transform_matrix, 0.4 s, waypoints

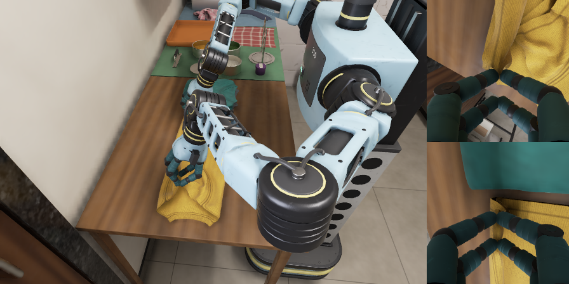R 475 -85 50, 42 0 -91, -91 0 -42, 0, tips 19 -8 128, 19 6 127, -19 7 128, -19 -8 128. L 444 254 100, 34 22 -91, -88 -28 -39, 0, tips 18 9 129, 19 -6 129, -19 -5 128, -19 6 128. Base. Camera 301 645 658, 9 -68 -72, -99 -11 -2
right matrix: 0.000 -0.908 0.420 0.475 -1.000 0.000 -0.001 -0.085 0.001 -0.420 -0.908 0.050; gripper: 0.000; thumb: 0.019 -0.008 0.128; index: 0.019 0.006 0.127; middle: -0.019 0.007 0.128; ring: -0.019 -0.008 0.128
left matrix: 0.341 -0.877 0.338 0.444 -0.935 -0.277 0.224 0.254 -0.103 -0.392 -0.914 0.100; gripper: 0.000; thumb: 0.018 0.009 0.129; index: 0.019 -0.006 0.129; middle: -0.019 -0.005 0.128; ring: -0.019 0.006 0.128
base: 0.000 0.000 0.000

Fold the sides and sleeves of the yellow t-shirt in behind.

right matrix: 0.003 -0.879 0.477 0.470 -1.000 -0.002 0.004 -0.086 -0.003 -0.477 -0.879 0.043; thumb: 0.019 0.013 0.116; index: 0.019 -0.023 0.107; middle: -0.019 -0.022 0.107; ring: -0.019 0.023 0.106
left matrix: 0.441 -0.818 0.369 0.427 -0.896 -0.375 0.239 0.253 -0.057 -0.436 -0.898 0.077; thumb: 0.018 0.000 0.125; index: 0.019 0.007 0.122; middle: -0.019 0.007 0.122; ring: -0.019 -0.007 0.122
